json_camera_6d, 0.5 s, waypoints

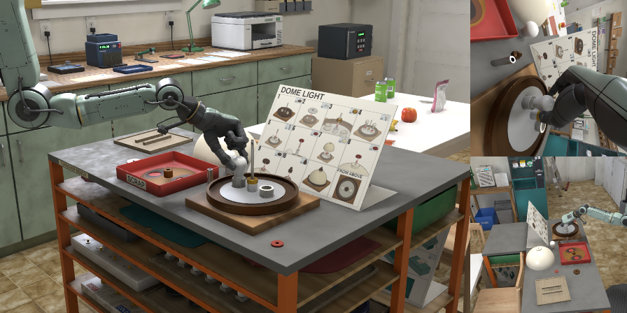R 7 14 1515, 50 86 -10, 59 -26 76, 22, tips 19 28 148, 20 84 150, 8 53 78, -13 50 70. Base. Camera 606, -1 -95 -31
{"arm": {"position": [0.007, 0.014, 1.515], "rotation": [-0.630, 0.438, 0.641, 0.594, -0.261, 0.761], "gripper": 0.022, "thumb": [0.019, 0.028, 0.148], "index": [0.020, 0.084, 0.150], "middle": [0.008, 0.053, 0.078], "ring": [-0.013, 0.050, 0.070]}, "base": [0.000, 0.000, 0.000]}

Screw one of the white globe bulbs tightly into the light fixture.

{"arm": {"position": [0.009, 0.014, 1.517], "rotation": [-0.376, 0.367, 0.851, 0.876, -0.158, 0.456], "gripper": 0.007, "thumb": [0.021, 0.041, 0.146], "index": [0.022, 0.072, 0.147], "middle": [0.008, 0.054, 0.076], "ring": [-0.013, 0.052, 0.068]}, "base": [0.000, 0.000, 0.000]}
